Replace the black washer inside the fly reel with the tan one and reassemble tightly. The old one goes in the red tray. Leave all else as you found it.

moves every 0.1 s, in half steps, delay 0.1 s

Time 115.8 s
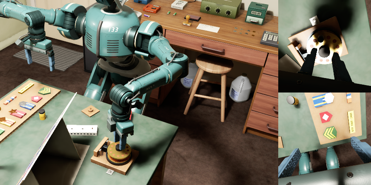C535 R408691564500600501410500543110e358647620 L498714471500600500549500413034e549659526

L500500500502394501500
L500500500502394501500
L498500499500392500500e497492501
L500500500500392500500
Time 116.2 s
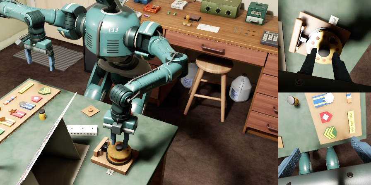C535 R408690564500600501410500543110e358647620 L498714471500600500598500483034e549659526

L500498500502392501500
L500500500502392501500e501492503
L500500500500392500500
L500500500500394500500
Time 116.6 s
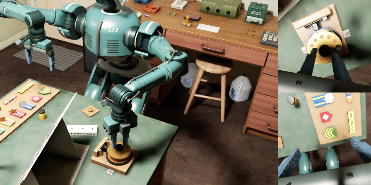C535 R408690564500600501410500543110e358647619 L498714471500600500581500558034e549658526

L500500500502394501500
L500500500502392501500e498496499
L500500500500392500500
L500500500500392500500e497490501
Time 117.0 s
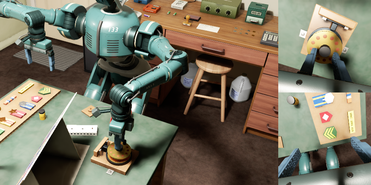C535 R408690564500600501410500543110e358646619 L498714471500600500516500599034e549657526

L500506500500398500500
L500520500500424500500
L500536500502452501500
L501528498502476501500
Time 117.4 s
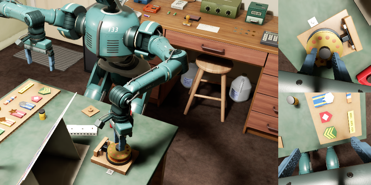C535 R408690564500600501410500543110e358647620 L498716471500600500455500589034e548656526

hold
hold
L499500502500502500485
hold
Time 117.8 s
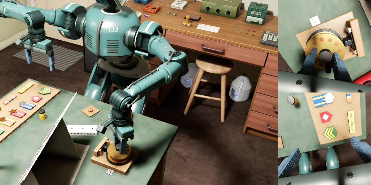C535 R408690564500600501410500543110e358647620 L498719471500600500449500586034e548658526

hold
hold
L501500498498506499500
L501500498498530499491
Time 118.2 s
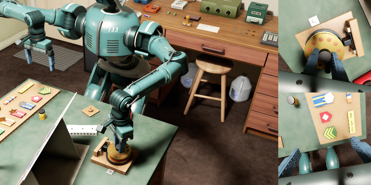C535 R408690564500600501410500543110e358647620 L498719471500600500450500586026e548658526

L501500498500556500500e498500499
L501500498498582499500
L501500498498602499500
L501500498498610499500e502502501
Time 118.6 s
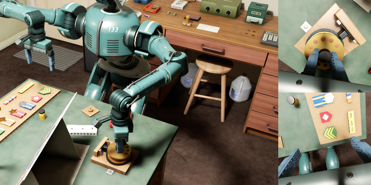C535 R408690564500600501410500543110e358646619 L498719471500600500494500600026e548658526

L501500498497610501500
L501500498497610501500
L501500498497610501500e503504499
L501500498498610499500
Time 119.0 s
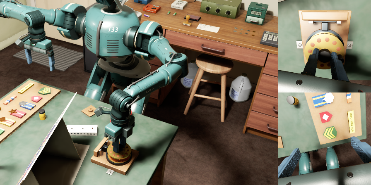C535 R408690564500600501410500543110e358647620 L498719471500600500568500574026e549660526

L500500500498612499500
L500500500500614500500e500502500
L502500501500610500500
L502500501500596500500
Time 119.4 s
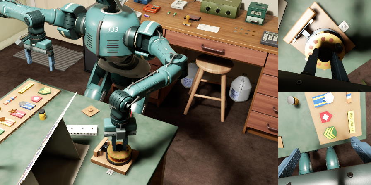C535 R408690564500600501410500543110e358646620 L498719470500600500600500503027e549660526

L502500501500584500500
L502500501500578500500
L502500501498574499500e502498501
L503500499498562499500
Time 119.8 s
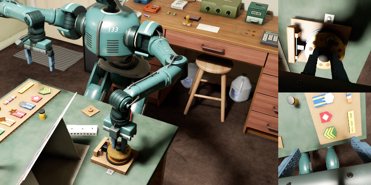C535 R408690564500600501410500543110e358646620 L497719471500600500584500446026e549662525

L503500499500548500500
L503500499500528500500
hold
hold
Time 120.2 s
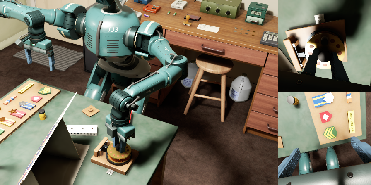C535 R408690564500600501410500543110e358647620 L497719471500600500566500425026e549661526

L503500499500502500510
L503500499500502500508
hold
hold
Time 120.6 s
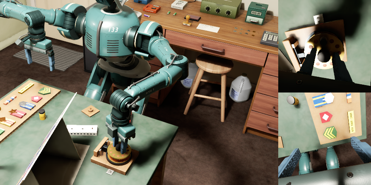C535 R408690564500600501410500543110e358647619 L498719471500600500566500424034e549662526

L500498500
L500490500
L500478500
L499460502
L499444502500500500536
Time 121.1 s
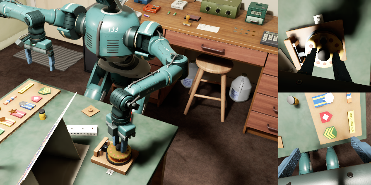C535 R408690564500600501410500543110e358647619 L498717471500600500565500424034e549661526

L500428500e491466503
L500422500e488462504
L499424502
L499436502
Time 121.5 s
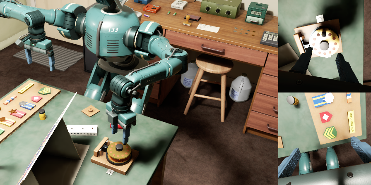C535 R408690564500600501410500543110e358647620 L498702471500600500565500424056e548655527

L500454500
L500470500
hold
L500496500
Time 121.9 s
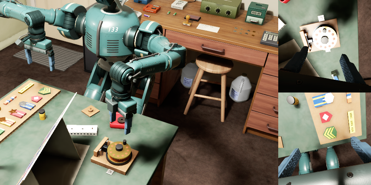C535 R408690564500600501410500543110e358646619 L498692471500600500566500424070e546651527

hold
hold
hold
hold
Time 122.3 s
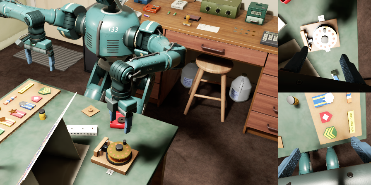C535 R408690564500600501410500543110e358646619 L498691471500600500566500424070e546650527

hold
hold
hold
hold
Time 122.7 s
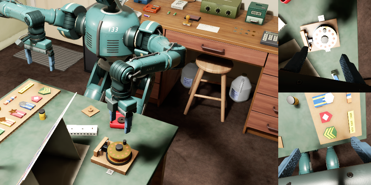C535 R408690564500600501410500543110e358646620 L498691471500600500566500424070e546650527

done
